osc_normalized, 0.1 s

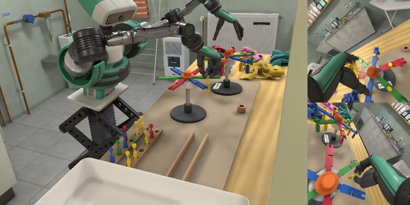R 563 -64 207, 0 1 -100, 71 70 0, 7, tips 15 34 124, 24 55 125, 6 57 125, -10 41 61, -21 40 55. L 562 274 266, 0 -1 -100, -98 -18 0, 96, tips 15 12 123, 21 -106 124, 4 -106 125, -13 -107 122, -28 -104 102. Base. Camera 851 -1135 640, -40 80 -44, 91 42 -7

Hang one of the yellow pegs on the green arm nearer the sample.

[-0.007, 0.022, 0.001, 0.002, 0.010, 0.000, 1.00, 0.000, 0.000, 0.000, 0.000, 0.000, 0.000, 0.000, 0.000, 0.000, 0.000, 0.000, 0.000, 0.000, 0.000, 0.000, 0.000, 0.000, 0.000, 0.000, 0.000, 0.000, -1.00, 0.000, 0.000, 0.000, 0.000, 0.000, 0.000, 0.000, 0.000, 0.000, 0.000, 0.000, 0.000, 0.000, 0.000, 0.000, 0.000, 0.000, 0.000]
